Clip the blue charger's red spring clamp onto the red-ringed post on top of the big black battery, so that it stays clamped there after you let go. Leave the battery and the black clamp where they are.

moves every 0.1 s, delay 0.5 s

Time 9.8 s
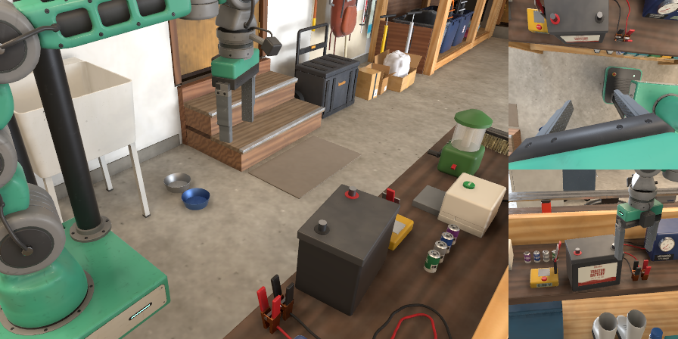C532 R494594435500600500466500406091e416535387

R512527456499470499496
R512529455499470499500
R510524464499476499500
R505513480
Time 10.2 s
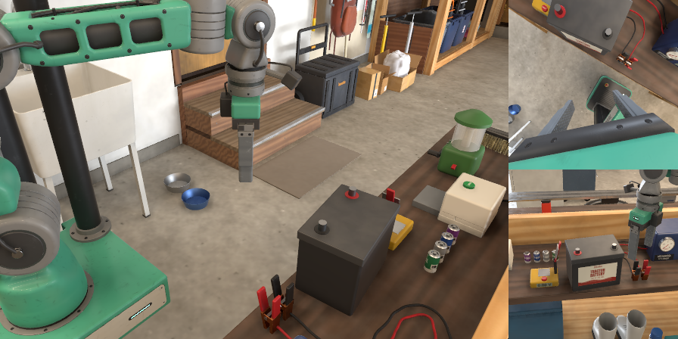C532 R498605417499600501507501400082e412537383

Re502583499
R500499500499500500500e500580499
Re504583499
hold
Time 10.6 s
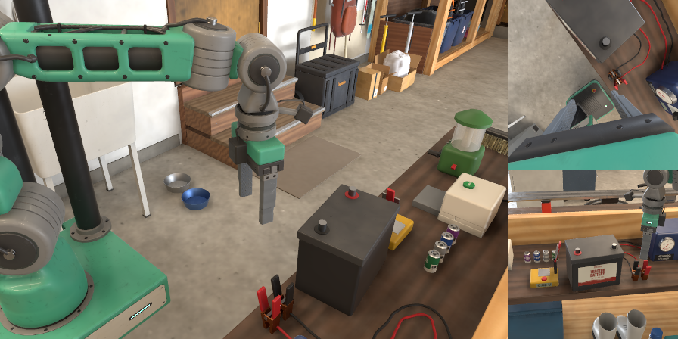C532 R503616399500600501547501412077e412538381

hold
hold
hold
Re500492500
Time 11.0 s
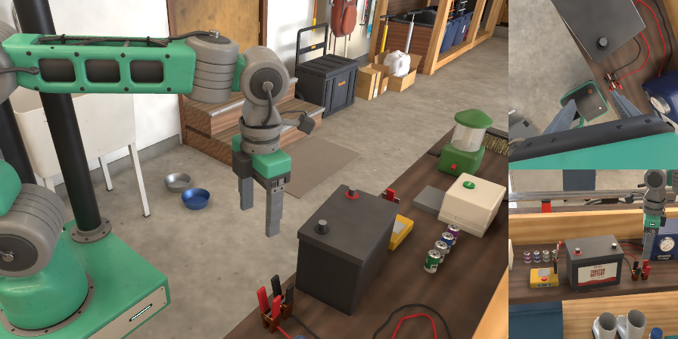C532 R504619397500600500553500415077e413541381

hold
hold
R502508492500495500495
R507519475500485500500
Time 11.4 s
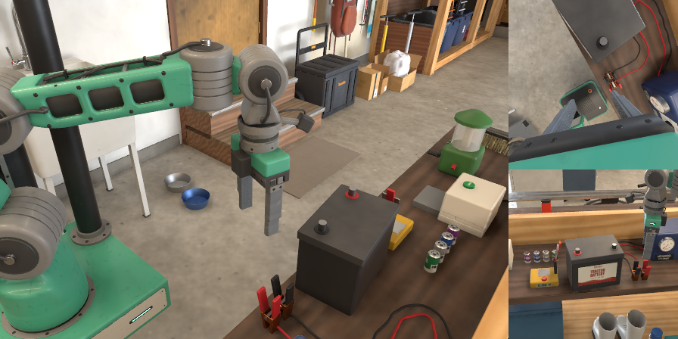C532 R504618397500600500553500415077e412558381

R509531462500479500500
R510535461500480500500
R507533470500486499500
R505526482499493499500
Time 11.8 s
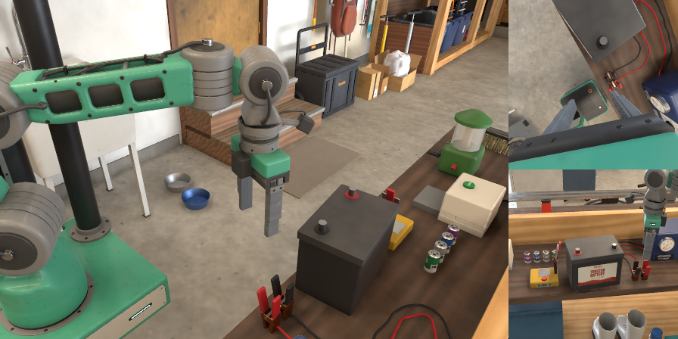C532 R504618396500600500553500415077e412556381

R502517491
R501508497
hold
hold
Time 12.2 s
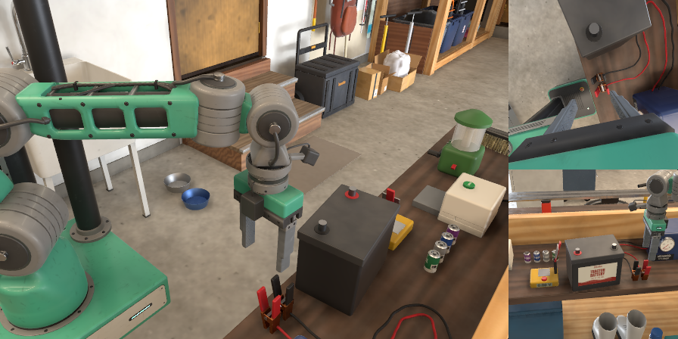C532 R507630383499600501573501432072e414558380

R500507498500500500495
R500516496500500500490
R500527496
R501531497
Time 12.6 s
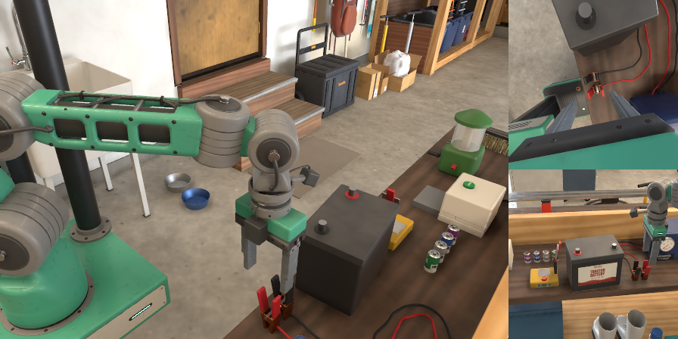C532 R508636379500600500576500434072e416559380

R500531498
R500526498
R500520499
R500515500
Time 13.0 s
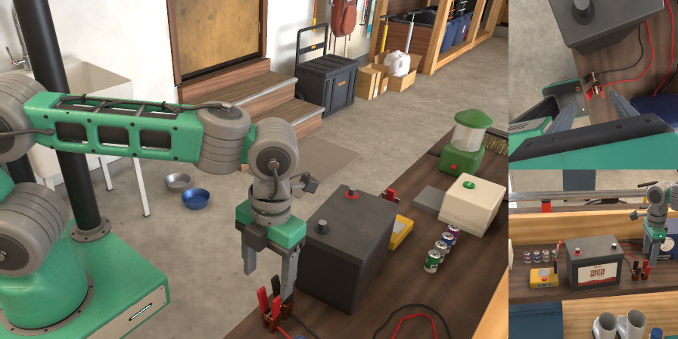C532 R508640378500600500576500434072e416560380

R500508500
hold
hold
R500500500500500500460
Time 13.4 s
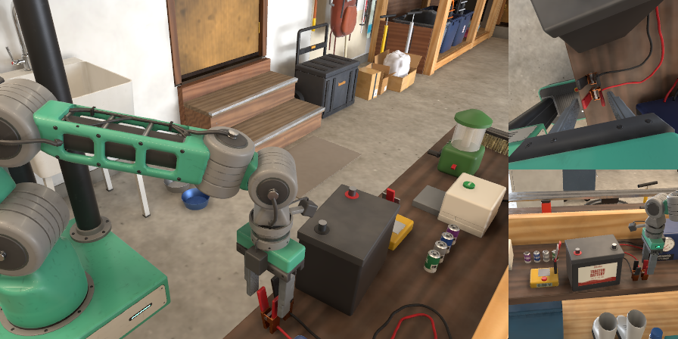C532 R508652378500600500576500434062e418562380

R500500500500500500460
R500500500500500500460
hold
R500500500500500500460
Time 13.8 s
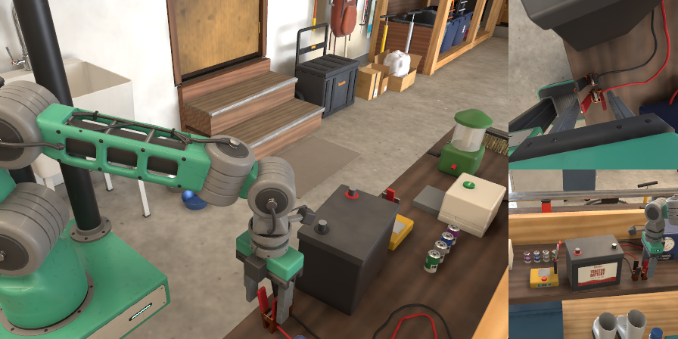C532 R508655378500600500576500434062e418563380

R500500500500500500460
R500500500500500500490
R500500500500500500490
R500500500500500500490
R500500500500500500490
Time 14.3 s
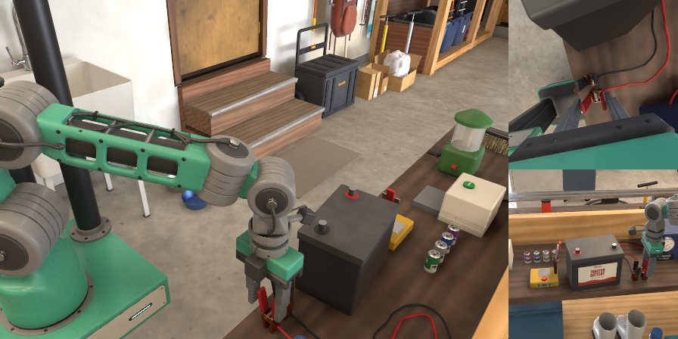C532 R508655378500600500576500434047e418563380

R500500500500500500490
R500499500500500500490
R500500500500500500490
R500500500500500500490
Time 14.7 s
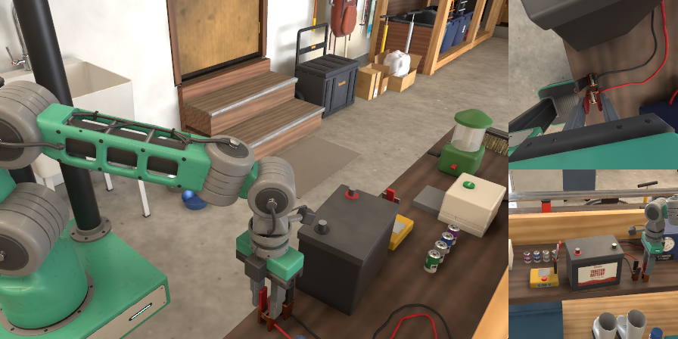C532 R508655378500600500575500434031e419563380

R500500500500500500490
R500500500500500500490
R500500500500500500490
R500500500500500500490
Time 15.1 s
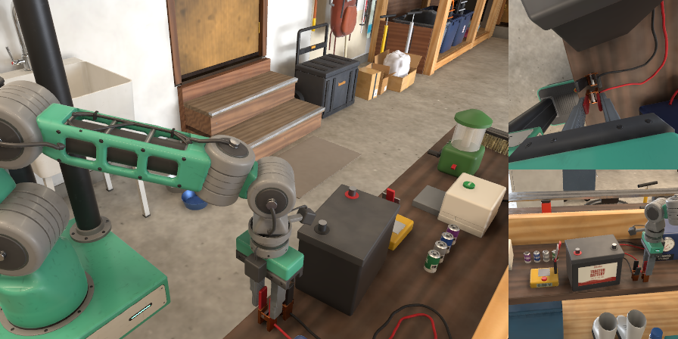C532 R508655378500600500576500434031e419563380

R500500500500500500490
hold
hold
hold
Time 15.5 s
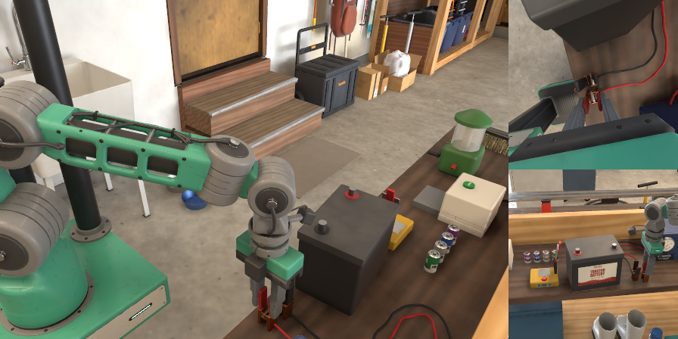C532 R508655378500600500576500434031e419563380

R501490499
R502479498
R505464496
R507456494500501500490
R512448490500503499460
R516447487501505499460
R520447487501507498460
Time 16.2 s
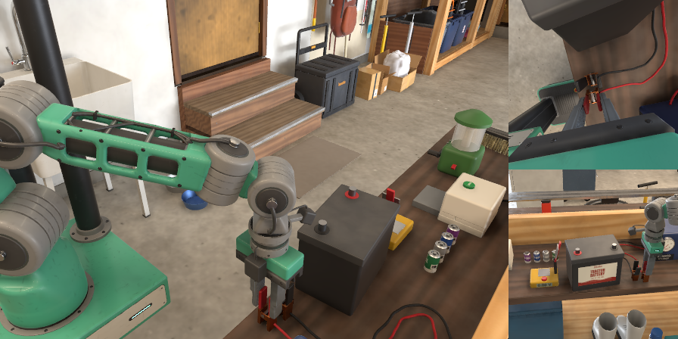C532 R508654378500600500576500434031e418562380

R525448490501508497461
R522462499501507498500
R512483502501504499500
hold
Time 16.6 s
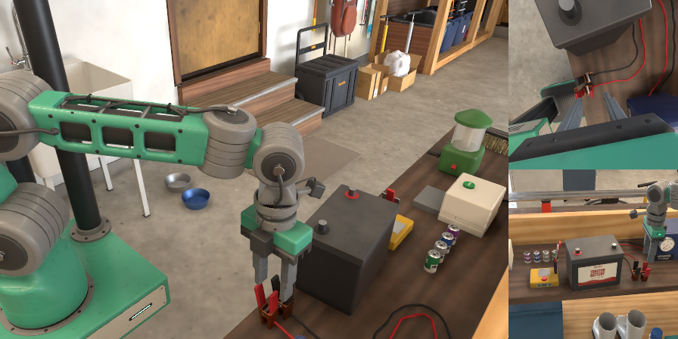C532 R511637375501600500574499433046e418558380

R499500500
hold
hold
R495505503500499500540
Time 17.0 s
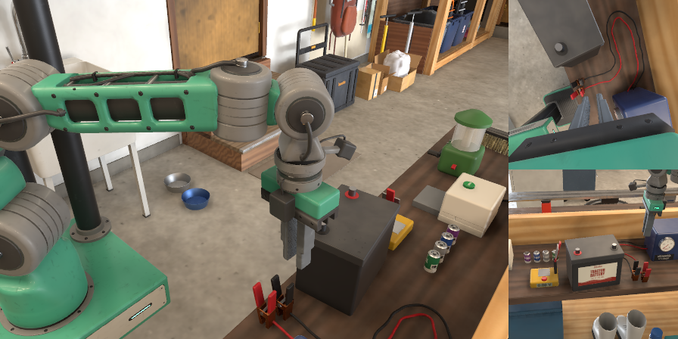C532 R520617372504600501567498426013e425554378

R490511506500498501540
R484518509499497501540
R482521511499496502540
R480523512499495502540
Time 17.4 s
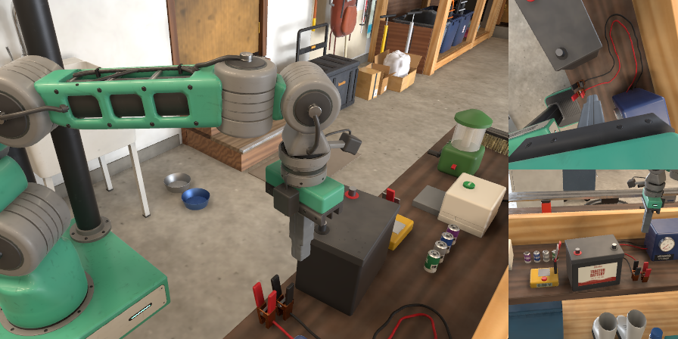C532 R521616372505600502566498425000e426553378

R481524511499495502540
R482525510499495502540
R484524509500496502540
R489521507500497501532
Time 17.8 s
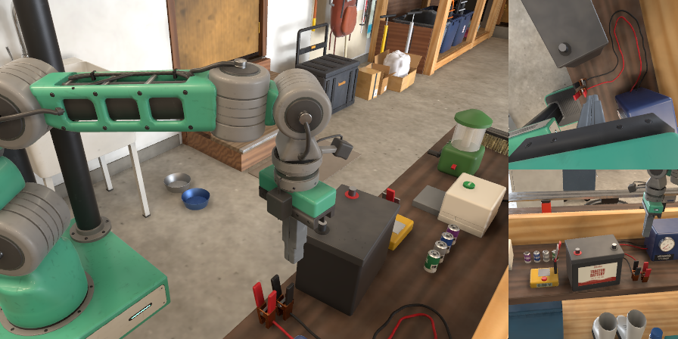C532 R518620374504600501568498427004e422555379

R494517504500498501500
R497509502
R499504500
hold
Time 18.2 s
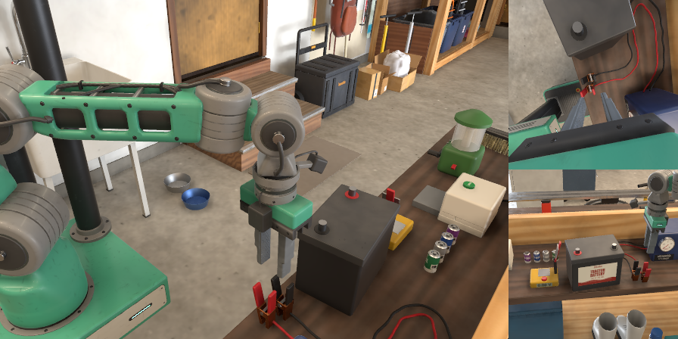C532 R510630379501600500573499432040e416557380

hold
hold
R500507500500499500495
R500516500500498500490
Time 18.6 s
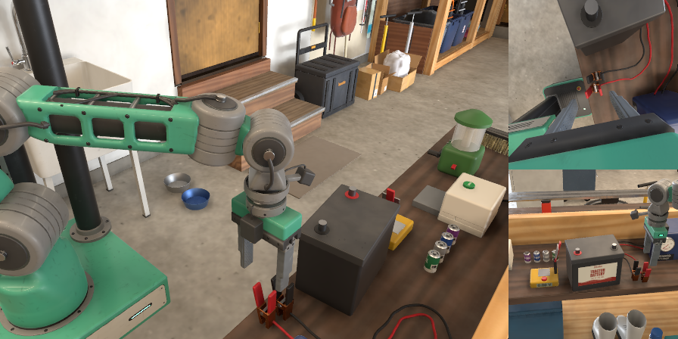C532 R506637381500600500575500434072e414558380

R499526499500498500500
R499530499500498499500
R499528499
R500524500
R501518500
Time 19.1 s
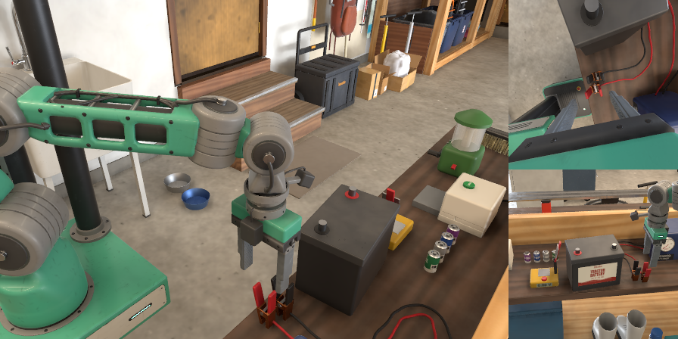C532 R506639381500600500576500435072e414558380

R500514500
hold
R500503500
R500500500
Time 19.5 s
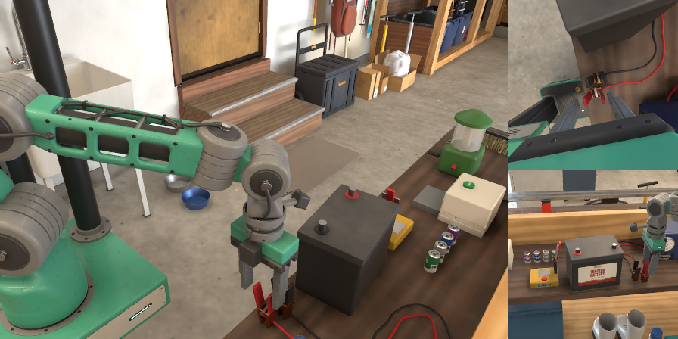C532 R506650380500600500577500436062e415560380

R500500500500500500460
R500499500500500500460
R500499500500500500460e504492500
hold
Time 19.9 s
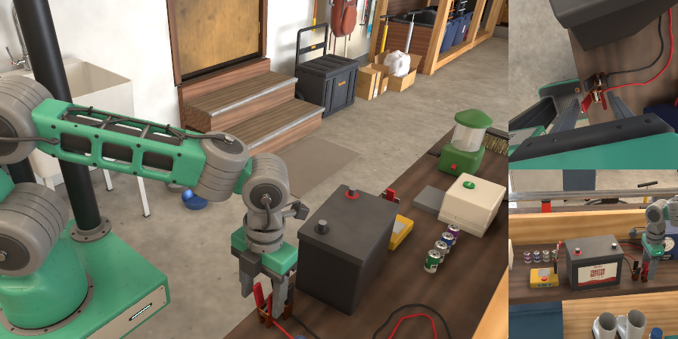C532 R506655380500600500577500436062e417561380

hold
R500501500500500500460
R500500500500500500460
R500500500500500500490
R499500500500500500490
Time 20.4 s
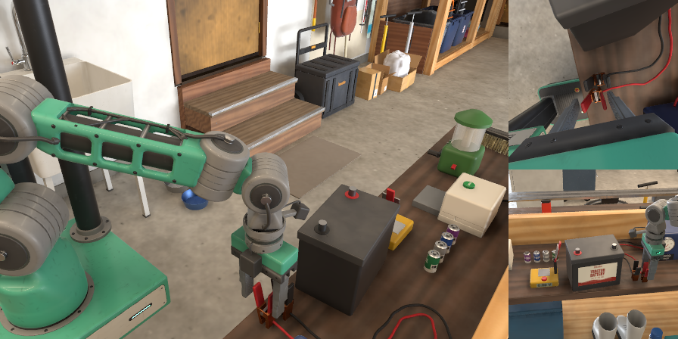C532 R506655380500600500577500436062e417560380

R500500500500500500490
R500500500500500500490e503497499
R500500500500500500490
R500500500500500500490
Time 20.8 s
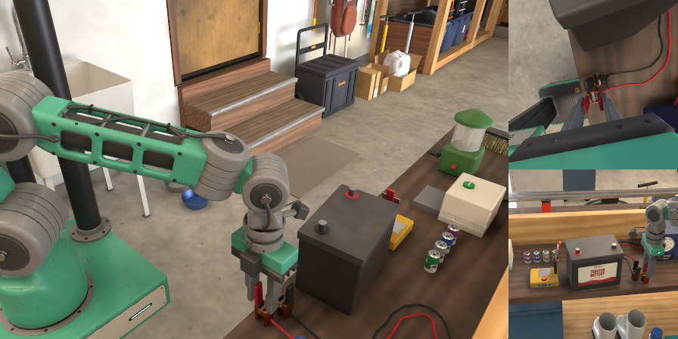C532 R506655380500600500577500436032e417560380

R500500500500500500490
R500500500500500500490
hold
hold
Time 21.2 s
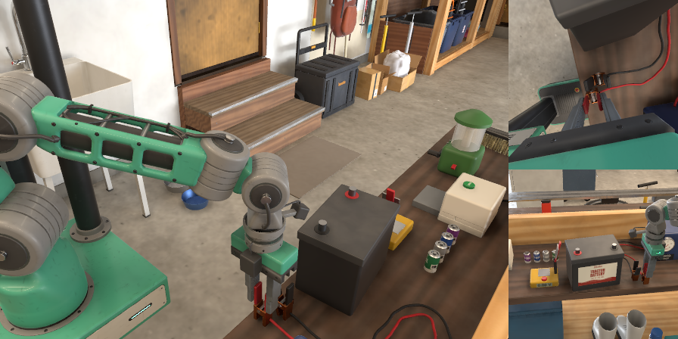C532 R506655380500600500577500436032e417560380

hold
R500491499
R501480499
R504465496
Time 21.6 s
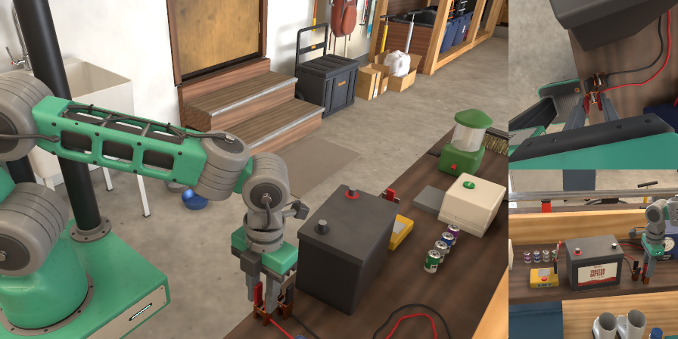C532 R506655380500600500577500436031e417560380

R508456494
R512449490500502500500
R516446488501505499500
R520447487501508498500
R525448490501509497500
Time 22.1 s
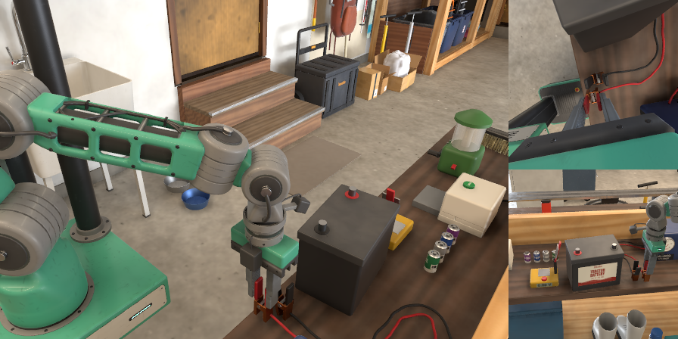C532 R506650380501600500577500436031e416559380

R530454502501510497500
R533460516502511496500
R535471531502511496500
R535480542503512496500
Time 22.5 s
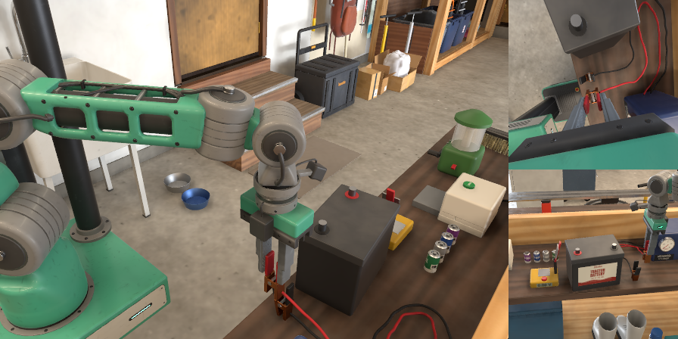C532 R512629376502600501574499433031e417555380

R534489548503512496500
R533494551504512495500
R531497552504511495500
R531498552503511495500
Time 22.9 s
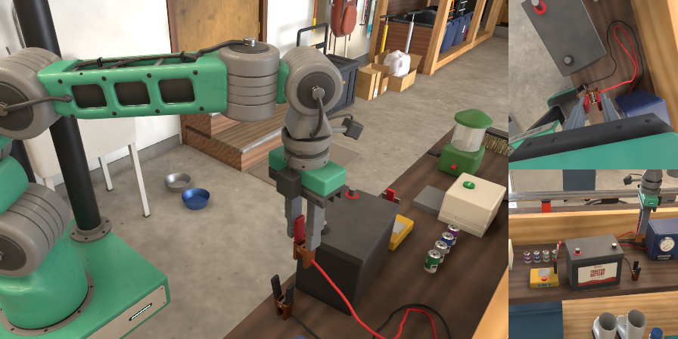C532 R524611379506600502564498423031e426550379

R531500552503510496500
R531500552503509496500
R529501548503507497500
R526501543502505497500
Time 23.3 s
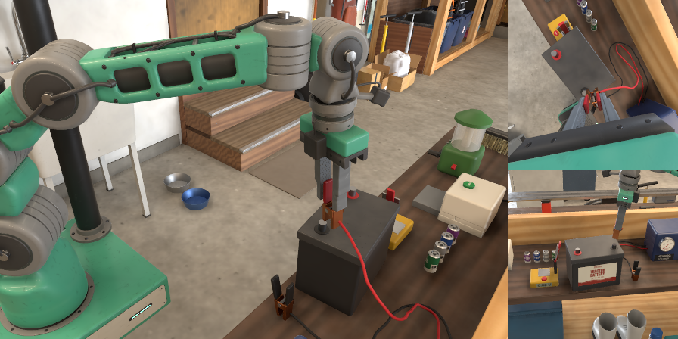C532 R537606398511599504550498413031e437548382

R519502532501503498500
R512502522
R506501510
hold
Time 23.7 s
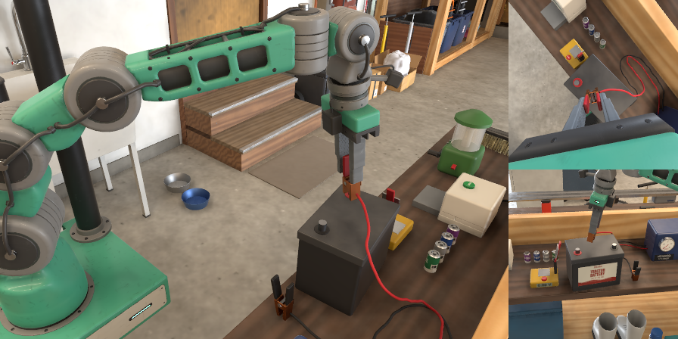C532 R549606418516599505537499407031e448553389

hold
R500499500
hold
hold
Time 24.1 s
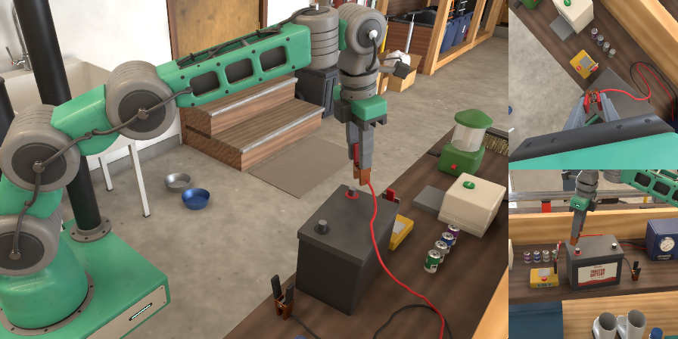C532 R556606430518598506534500406031e458560397

R499504500
R499509500500500501500
R498512499500500502500
R498512499499500503500
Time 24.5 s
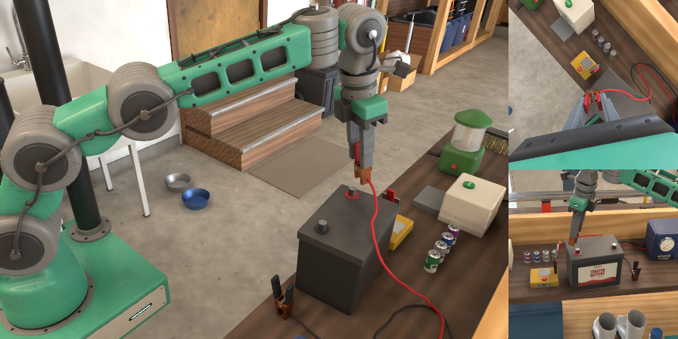C532 R557606431518598506534500406031e458561398

R497510499499500504500
R496508500499500504500
R496506498499500504500
R495504498499500504500
